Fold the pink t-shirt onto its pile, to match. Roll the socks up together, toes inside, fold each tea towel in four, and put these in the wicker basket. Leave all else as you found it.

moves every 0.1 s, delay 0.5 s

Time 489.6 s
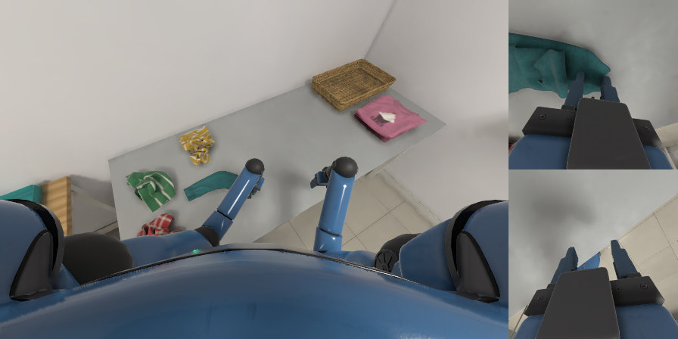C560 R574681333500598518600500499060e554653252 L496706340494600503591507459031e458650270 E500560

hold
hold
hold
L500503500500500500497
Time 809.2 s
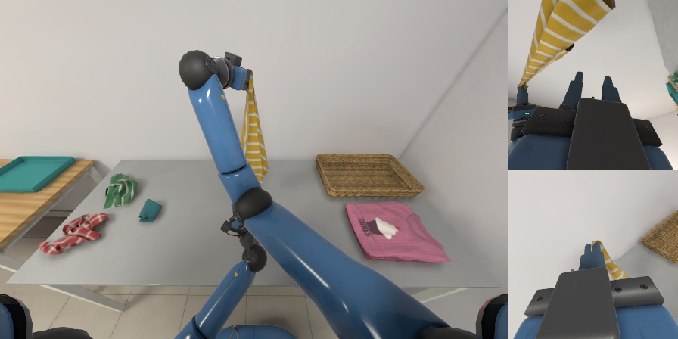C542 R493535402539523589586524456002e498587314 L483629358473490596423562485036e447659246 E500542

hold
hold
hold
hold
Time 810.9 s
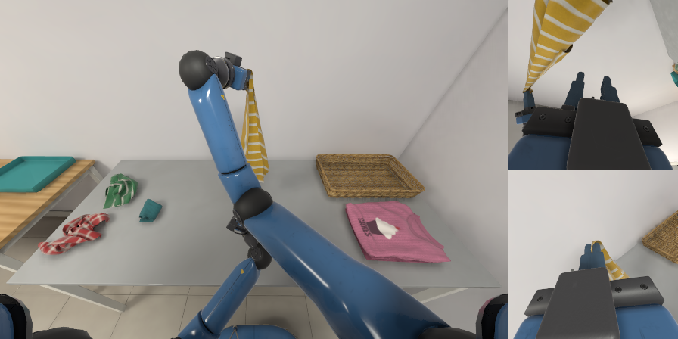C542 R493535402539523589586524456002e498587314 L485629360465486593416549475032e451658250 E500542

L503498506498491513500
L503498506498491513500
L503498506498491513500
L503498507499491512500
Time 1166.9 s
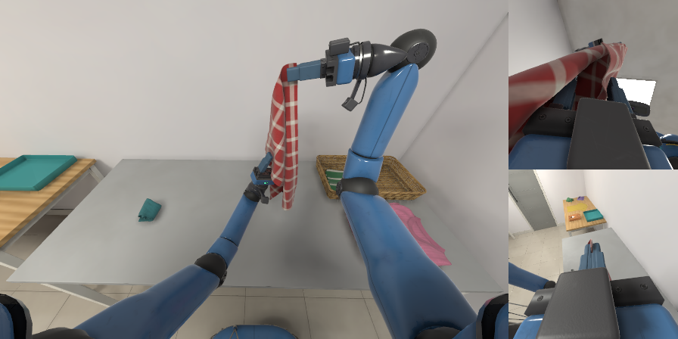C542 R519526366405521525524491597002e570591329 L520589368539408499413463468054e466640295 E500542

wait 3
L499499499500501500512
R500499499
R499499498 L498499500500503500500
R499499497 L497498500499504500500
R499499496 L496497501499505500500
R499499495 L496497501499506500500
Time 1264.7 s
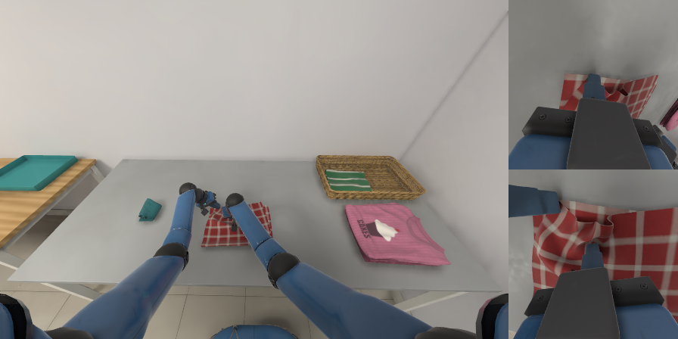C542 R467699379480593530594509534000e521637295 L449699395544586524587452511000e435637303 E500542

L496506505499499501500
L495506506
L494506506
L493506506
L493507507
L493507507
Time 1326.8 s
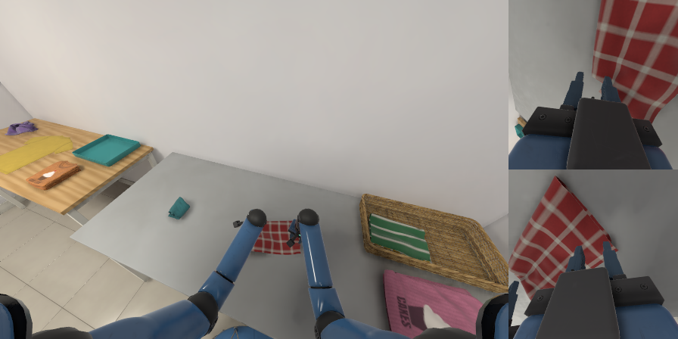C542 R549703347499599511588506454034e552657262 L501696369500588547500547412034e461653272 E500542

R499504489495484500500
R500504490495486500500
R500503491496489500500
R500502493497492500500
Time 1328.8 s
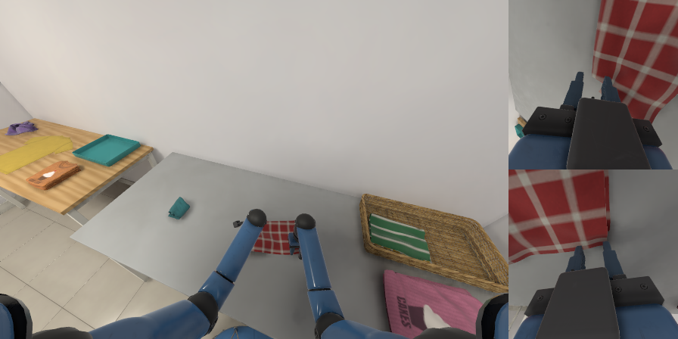C542 R549711336500600493600501502034e552657261 L501696369500588547500547412034e461653272 E500542

R500501500
R500502499
R500503499
R500503500
R500503500
R500502500
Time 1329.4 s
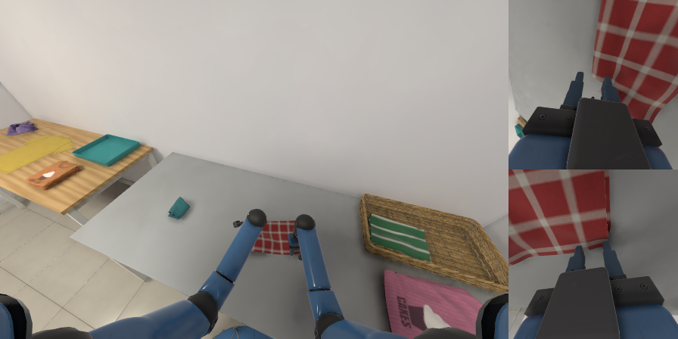C542 R549712336500600493600501502034e552657261 L501696369500588547500547412034e461653272 E500542

R500503499
hold
hold
R500502500499500500497
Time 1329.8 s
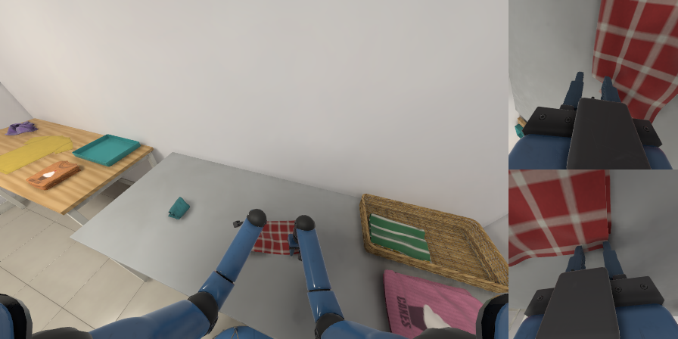C542 R549713336500600493600501502034e552657260 L501696369500588547500547412034e461653272 E500542

hold
R500502499
R500502499500500500500
hold
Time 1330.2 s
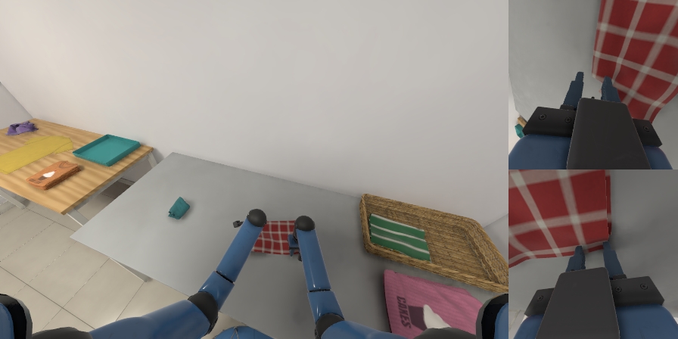C542 R549714336500600493600500502034e552657261 L501696369500588547500547412034e461653273 E500542

R500503499500500500497
hold
R500502499499500500497
hold
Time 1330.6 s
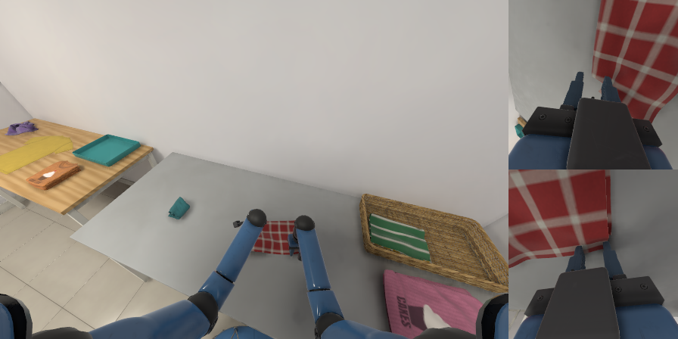C542 R549714336500600493600500502032e552657261 L501696369500588547500547412034e461653272 E500542

R500502499499500500497
R500503499
R500503499500500500497
hold
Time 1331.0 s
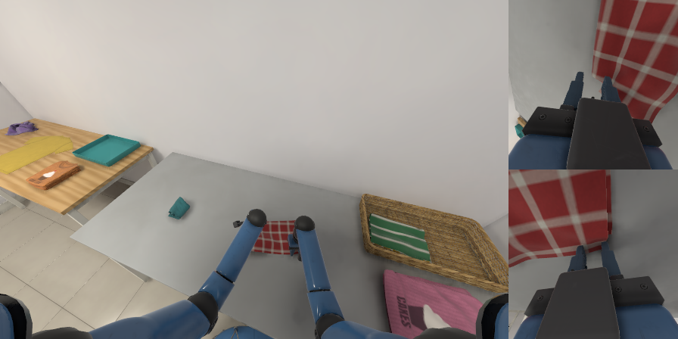C542 R549714336500600493600500502027e552657261 L501696369500588547500547412034e461653273 E500542

R500502499499500500497
hold
R500503499499500500497
hold
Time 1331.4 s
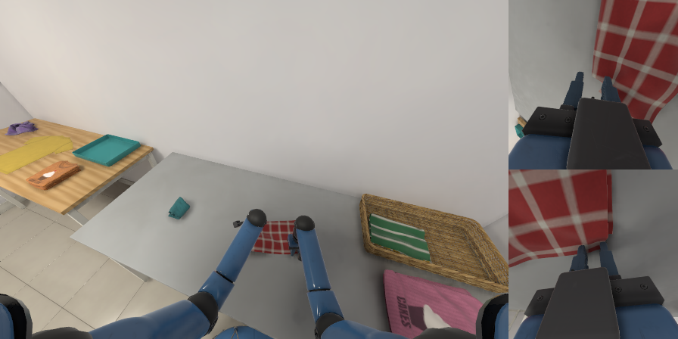C542 R549714336500600493600500502023e552657261 L501696369500588547500547412034e461653273 E500542

R501502499500500500497
hold
R500503499499500500497
hold
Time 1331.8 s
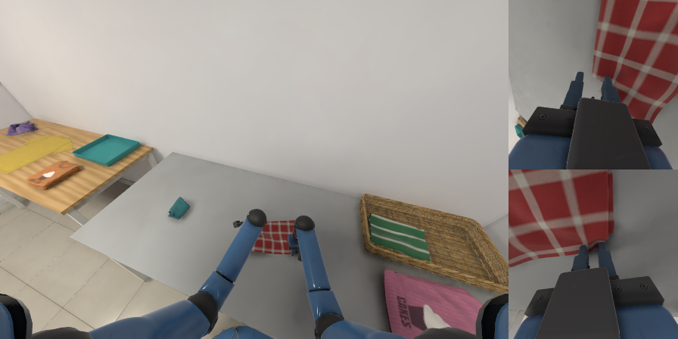C542 R549714336500600493600500502018e552657261 L501696369500588547500547412034e461653272 E500542

R500503499500500500497
hold
R501502499499500500497
hold
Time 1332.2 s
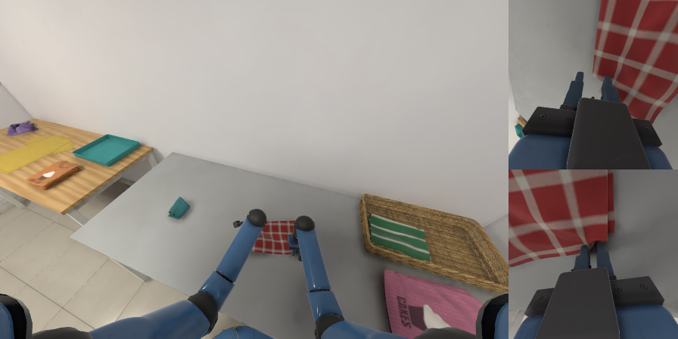C542 R549714336500600493600501502013e552657261 L501696369500588547500547412034e461653273 E500542

R500503500499500500497
hold
hold
hold
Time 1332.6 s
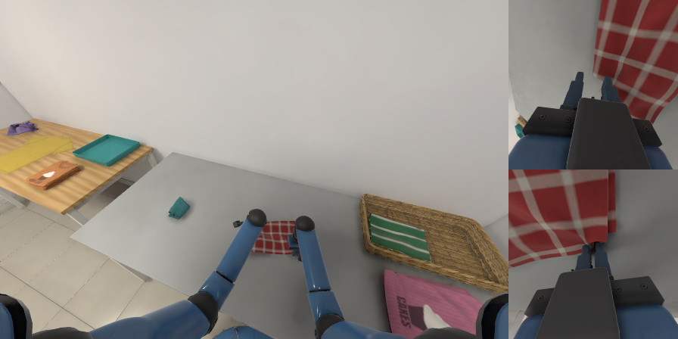C542 R549714336500600493600501502006e552657261 L501696369500588547500547412034e461653273 E500542

hold
hold
hold
R500502499
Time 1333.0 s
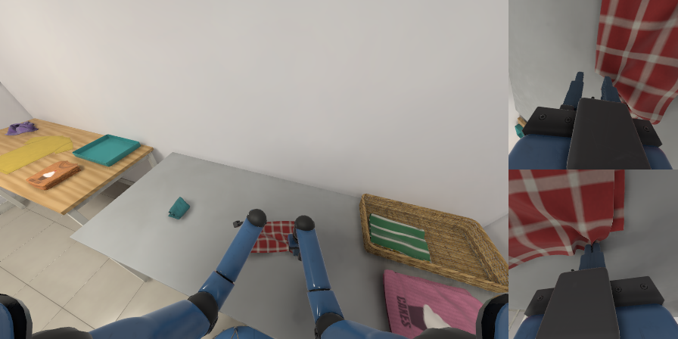C542 R549714336500600493600501502002e552657261 L501696369500588547500547412034e461653273 E500542

R500500499
R500498499
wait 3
R500496500501499500500
R501492501
R501486501501498500500
R501481502502496500500
R502477503503494500500
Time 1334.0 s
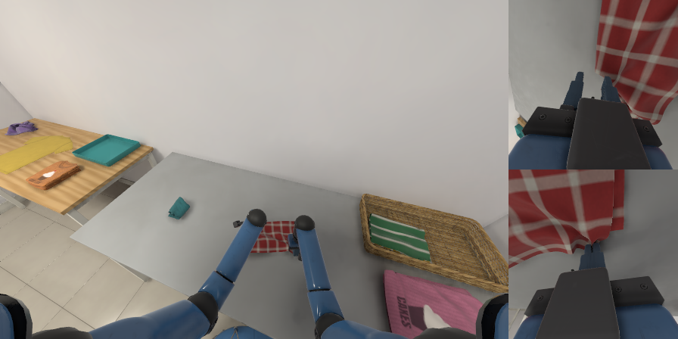C542 R549713336500600492600501502002e552657261 L501696369500588547500547412034e461653272 E500542

R503475504503492499500
R503475506503489499500
R504477508504485499500
R506479509504484499500
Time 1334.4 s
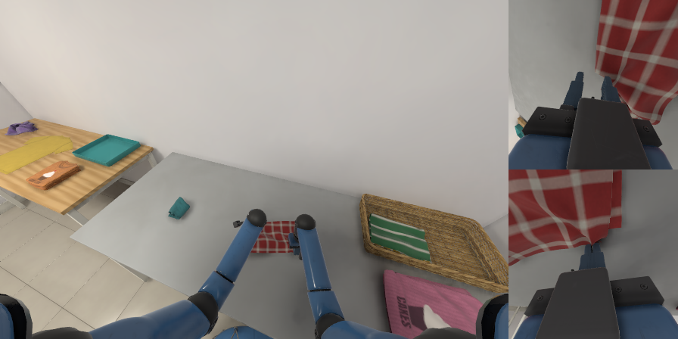C542 R549707337500600495600501506002e552657260 L501696369500588547500547412034e461653272 E500542

R506481510503485499500
R506483510503486499500
R506486510503488499500
R504491507502492499500
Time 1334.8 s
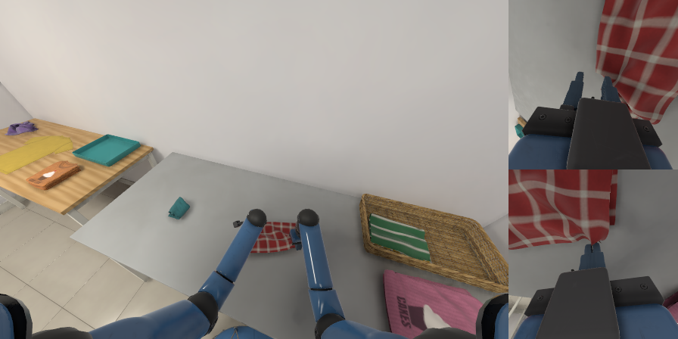C542 R550698339501600499598499519002e552657261 L501696369500588547500547412034e461653272 E500542

R503495504502495499500
R502497502501497499500
hold
hold
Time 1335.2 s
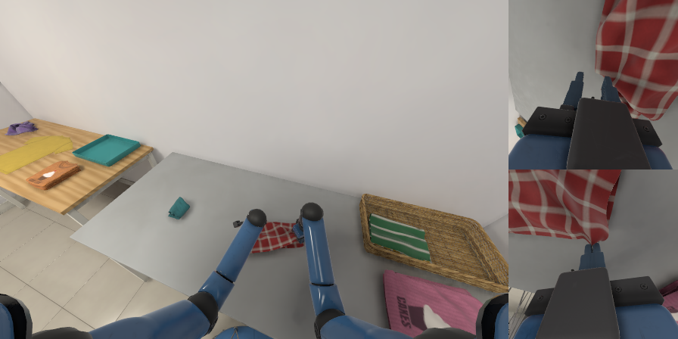C542 R553690343502600505591496541002e552656264 L501696369500588547500547412034e461653272 E500542

hold
hold
hold
hold
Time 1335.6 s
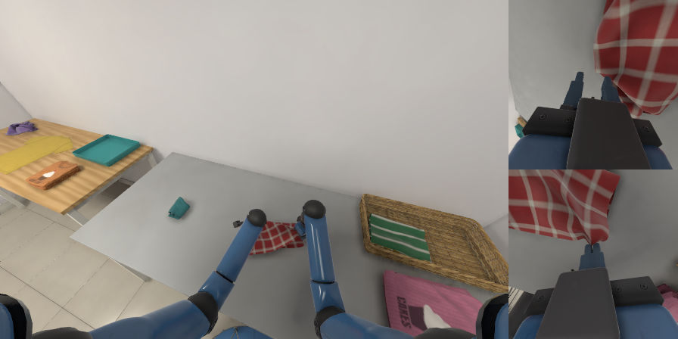C542 R554688345503600507588494547002e552656265 L501696369500588547500547412034e461653272 E500542

hold
hold
hold
L500499500
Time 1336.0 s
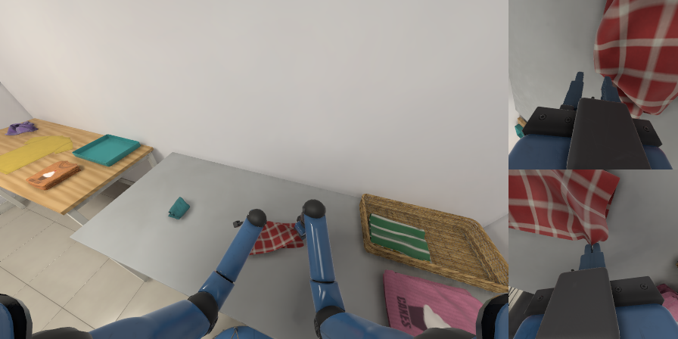C542 R554688345503600507588494547002e552656265 L501696369500588547500547412034e461653272 E500542

R500499500e500503502 Le500503501
Re500507503 Le501507501
Re500510504 Le501510502
R500500500e500509504 L500500500e501509502
Re500505502 Le501505501
hold
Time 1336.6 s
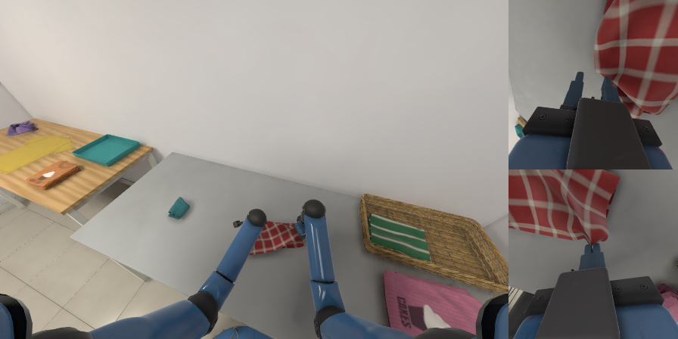C542 R554687345503600507588494547002e552656265 L501696369500588547500547412034e461653272 E500542

hold
hold
R501499502501499501500 L500498499499498499500
R504498504 L501496499498496498500
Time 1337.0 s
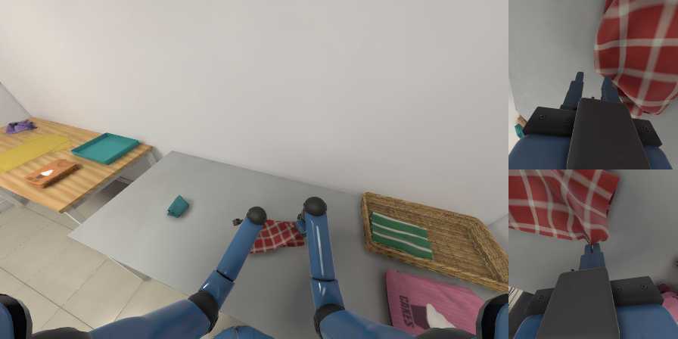C542 R554684345503600507588494547002e552656267 L501692369500588547500547412034e461652273 E500542

R507495507502498500500 L502492499498494496500
R509494509503497500500 L503490497497491495500
R512492511504496501500 L504487496496488494500
R514491512505495501500 L507485496496487493500
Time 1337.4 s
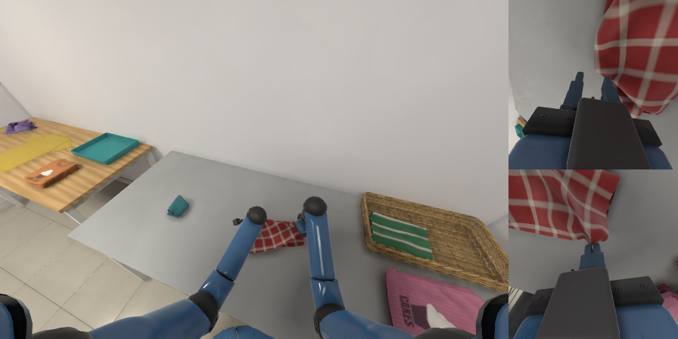C542 R554684345502600508588494547002e552656267 L501692368500589546501546411034e462652273 E500542

R515491513505495501500 L508486496496486493500
R515492512505496501500 L508487495496486493500
R516493512505496501500 L509488495496486492500
R516493511505495501500 L510490494495486492500
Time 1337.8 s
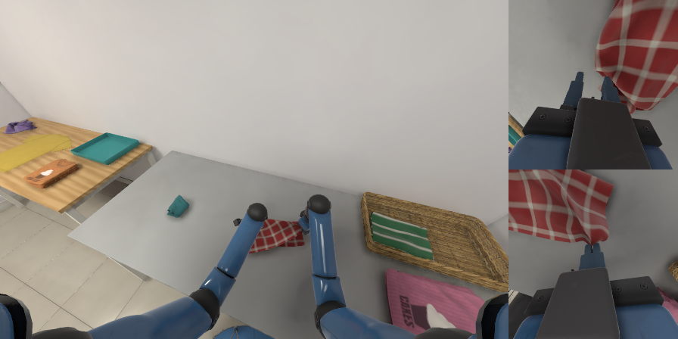C542 R559681350501599513585493552002e554655269 L503687367501591542519541411034e463651275 E500542

R516493510505495501500 L510492494495486492500
R516494510505496501500 L511493494495486493500
R516495510505496501500 L512495494496485494500
R516495509504496502500 L512497493496485495500
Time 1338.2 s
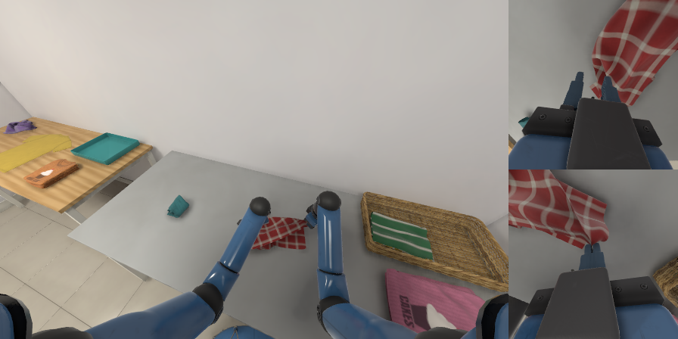C542 R566677355498598520582490557002e556654271 L507681365503593536542532415034e465650278 E500542

R517495508503496501500 L513497493496485496500
R518495507503496501500 L514497493495485497500
R518495507503496501500 L516497492495485497500
R518495506503496501500 L517497491496484496500
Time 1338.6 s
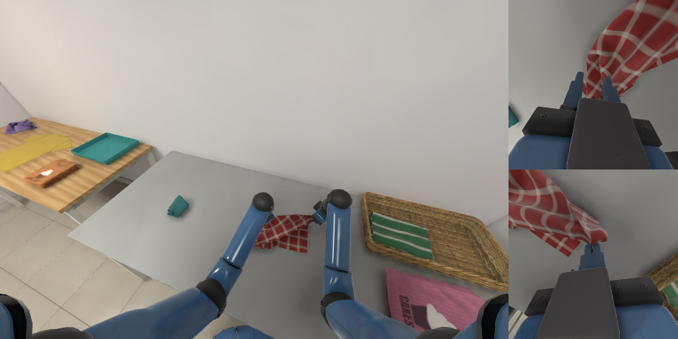C542 R572675359495596526578488561002e559653273 L511679363505595531561522424034e467648280 E500542

R518496506503496501500 L518498491496484496500
R519496506503496501500 L520498490496485497500
R519496505503496502500 L521498490496485497500
R520497504503496502500 L522499490495484496500
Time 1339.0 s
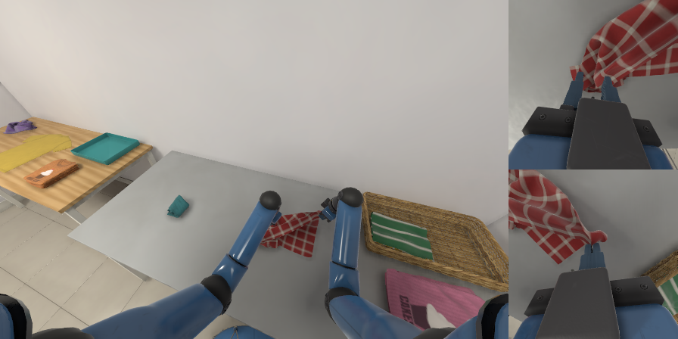C542 R580673362491595530575487565002e563652276 L517678359503597526578514439034e472646282 E500542

R520497504504496501500 L523498490495484496500
R519497504504496501500 L524498489496485496500
R518498503503497501500 L522499490497487497500
R515498502502497501500 L518500491497489497500
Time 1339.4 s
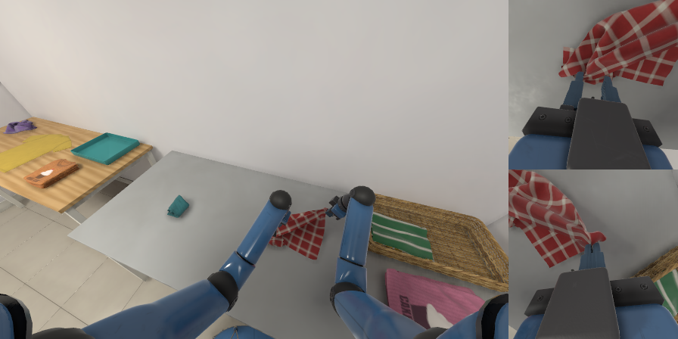C542 R589671365486593534570485569002e567650278 L527677355503598520592505462034e476643283 E500542

R511499501 L513499494498492498500
R507499501501499500500 L509499496498495498500
R503499501 L505500498499497499500
L501500499
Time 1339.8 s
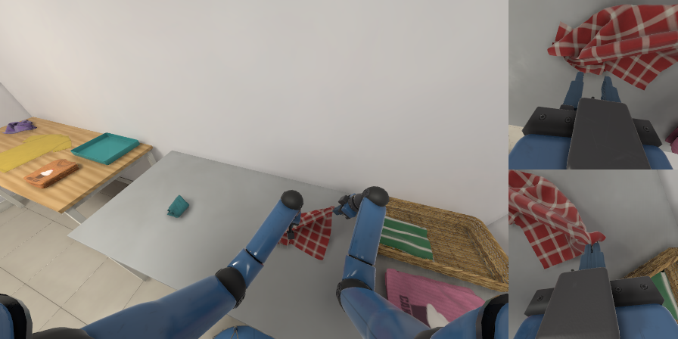C542 R597671367483591537567483572002e572649280 L536677351504599515598499480034e482640285 E500542

hold
hold
L500500500
R500505500e500505500 L500505500e500505501
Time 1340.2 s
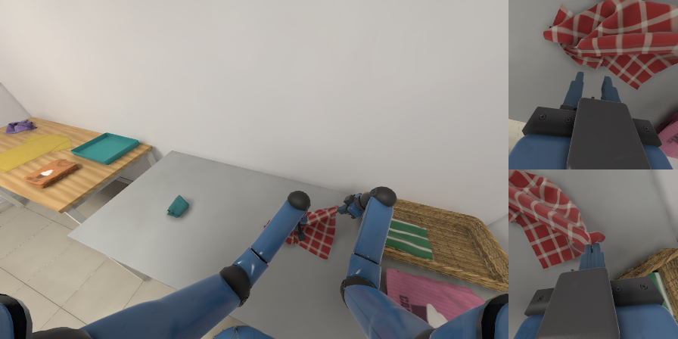C542 R600670367482591538566482573002e574648281 L540677349505599513599496490034e484638285 E500542

R500513500e500514500 L500513500e500513501
R500519500e500520500 L500519500e500520500
R500519500e500521500 L500519500e500521501
R500515500e500517500 L500515500e500517501
R500507500e500509500 L500507500e500509500
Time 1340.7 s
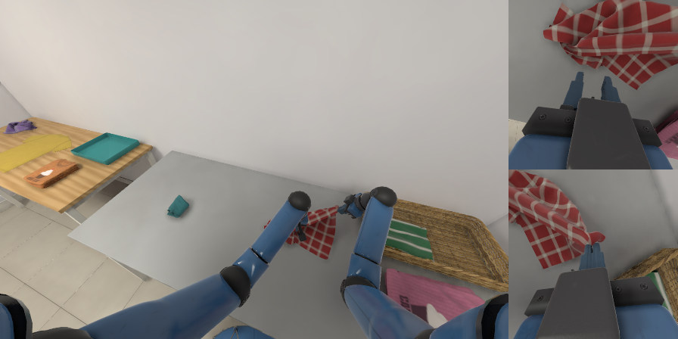C542 R600671367482591538566482573002e574648281 L540677349505599513599496490034e484639285 E500542

R500501499
hold
hold
hold
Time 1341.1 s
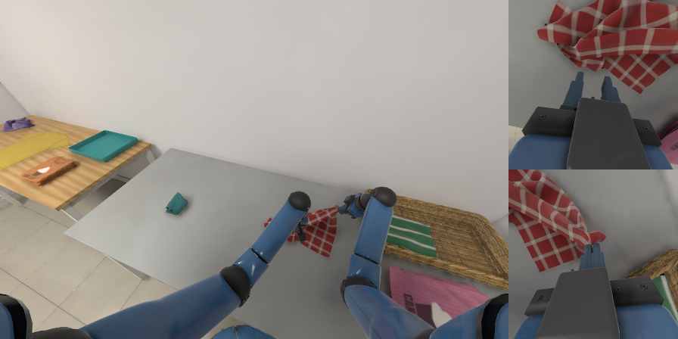C542 R600670367482591538566482573002e574649281 L540677349505599513599497490034e484639285 E500542

hold
R500500500500499501500
R500500500501498503500
R501500500502497505500
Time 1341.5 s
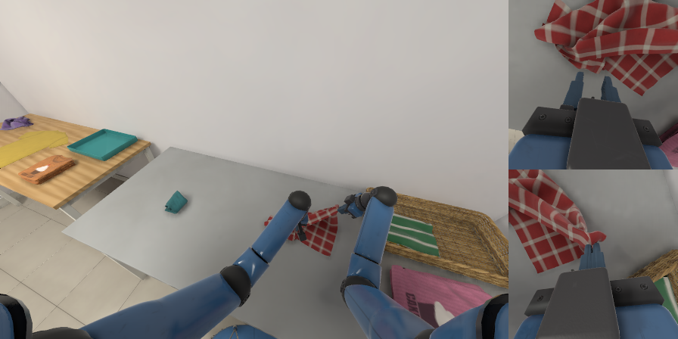C542 R600670367482591538566482573002e574648281 L541676349505599513599496490034e484638285 E500542

R501500499502496507500
R501499499502495509500
R501500499503495510500
R501500500503495510500
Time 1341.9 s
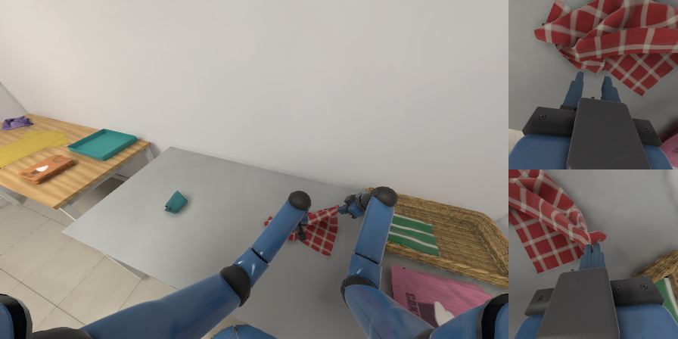C542 R600670367479590538565483574002e575648281 L540676349505599513599496490034e484638285 E500542

R501499500502496508500
R501499499502497506500
R501499499501498504500
hold
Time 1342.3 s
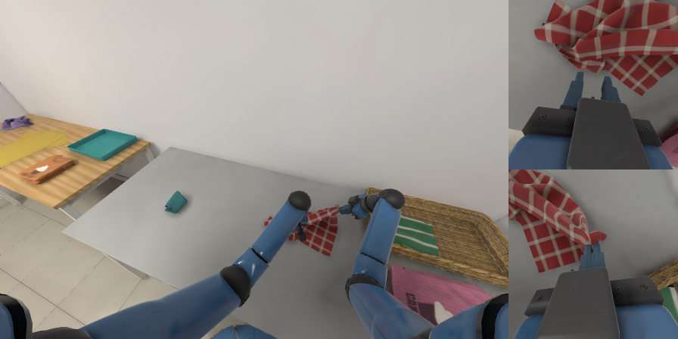C542 R600670367465585540562489578002e578646281 L540676349505599513599496490034e484638285 E500542

hold
hold
hold
R499500500
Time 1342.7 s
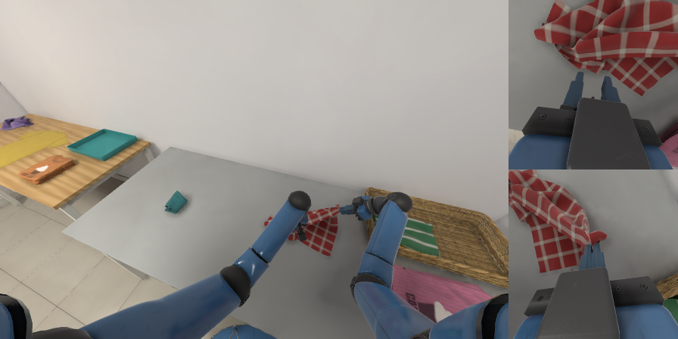C542 R601670367455580540558493581002e581645282 L540676349505599513599496490034e484638285 E500542

R498500501 B500500499
R496500503 B500500497
R494500504500499500500 B500501494
R492499506501498500500 B500501492
R490499508501497500500 B499501489
R488500509500497500500 B499501487
